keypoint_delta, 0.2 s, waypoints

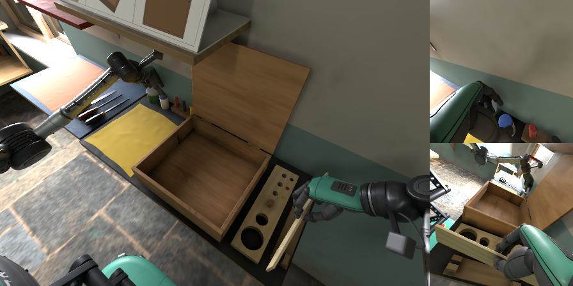R 216 465 163, -19 98 -11, -72 -7 69, 2, tips 15 37 124, 23 53 126, 6 54 125, -9 40 59, -21 40 53. L -191 481 645, 37 92 14, 26 4 -96, 26, tips 15 -18 125, 15 -75 125, 6 -44 75, -10 -40 66, -21 -39 59. Base. Camera 566, 2 78 62, 100 -3 0

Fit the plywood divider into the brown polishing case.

R484479509490499511500499509t501512496i498493497m500495498r500501499l500501499 L500500500499500505501500496t500500500i500501500m500500499r500500500l500500501 B500500500
